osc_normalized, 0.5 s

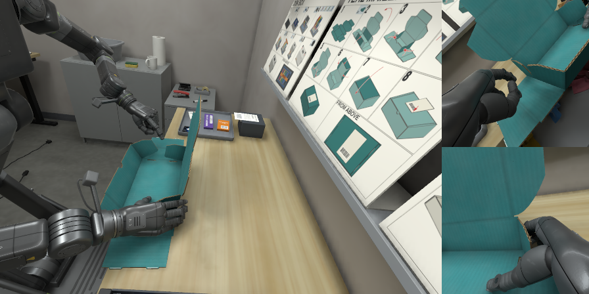R 498 -113 837, 24 78 -58, 96 -10 26, 90, tips 30 -5 125, 21 102 125, 4 99 125, -12 95 121, -27 96 107. L 381 180 868, 34 -12 -93, -86 36 -36, 0, tips 33 -78 95, 28 -110 121, 6 -40 64, -10 -38 59, -22 -37 55. Base. Camera 591 -503 1303, 7 83 -55, 99 0 13

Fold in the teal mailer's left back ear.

[-0.003, 0.000, 0.002, 0.000, 0.000, 0.000, -0.85, 0.000, 0.000, 0.000, 0.000, 0.000, 0.000, 0.000, 0.000, 0.000, 0.000, 0.000, 0.000, 0.000, 0.000, 0.000, -0.141, 0.043, 0.033, -0.119, -0.287, 0.254, 1.00, 0.000, 0.000, 0.000, 0.000, 0.000, 0.000, 0.000, 0.000, 0.000, 0.000, 0.000, 0.000, 0.000, 0.000, 0.000, 0.000, 0.000, 0.000]
